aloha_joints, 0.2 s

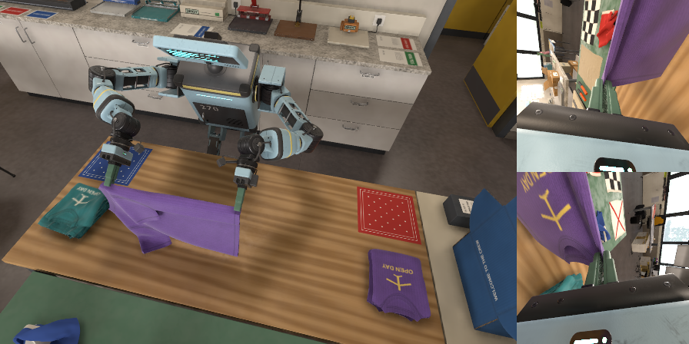R joints 142 32 -109 87 57 -55 -20, 736 -185 1109, 85 0 -53, 53 0 85, 4. L joints 113 40 -64 89 45 -70 -44, 732 261 1109, 84 0 -54, -54 0 -84, 4. Torso joints 390. Base. Camera 1240 407 1865, -66 -11 -74, -21 98 4
[1.967, 0.707, -1.125, 1.548, 0.781, -1.223, -0.775, 0.03, 2.474, 0.556, -1.898, 1.512, 0.996, -0.963, -0.342, 0.04, 0.390, 0.000, 0.000, 0.000]

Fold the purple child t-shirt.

[1.926, 0.759, -1.123, 1.656, 0.785, -1.262, -0.729, 0.05, 2.468, 0.595, -1.901, 1.618, 0.984, -1.018, -0.287, 0.05, 0.391, 0.000, 0.000, 0.000]
